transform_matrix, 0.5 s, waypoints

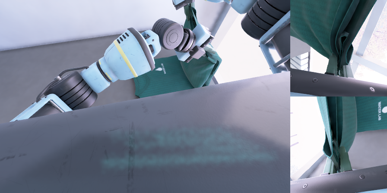R 626 -318 1055, 0 -40 -91, -1 91 -40, 8. L 415 -319 1046, -1 -87 -49, 0 -49 87, 7. Base. Head -12 63. Camera 111 -13 1394, 44 -9 -89, -20 -98 0
right matrix: -1.000 -0.006 -0.001 0.626 -0.005 0.915 -0.404 -0.318 0.003 -0.404 -0.915 1.055; gripper: 0.008
left matrix: 1.000 -0.003 -0.007 0.415 -0.008 -0.494 -0.869 -0.319 -0.001 0.869 -0.494 1.046; gripper: 0.007
base: 0.000 0.000 0.000
head: -0.202 1.100

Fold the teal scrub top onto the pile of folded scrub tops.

right matrix: -1.000 -0.005 0.008 0.625 -0.008 0.926 -0.378 -0.298 -0.006 -0.378 -0.926 1.020; gripper: 0.006
left matrix: 1.000 -0.009 -0.002 0.414 -0.006 -0.484 -0.875 -0.298 0.007 0.875 -0.484 1.011; gripper: 0.006
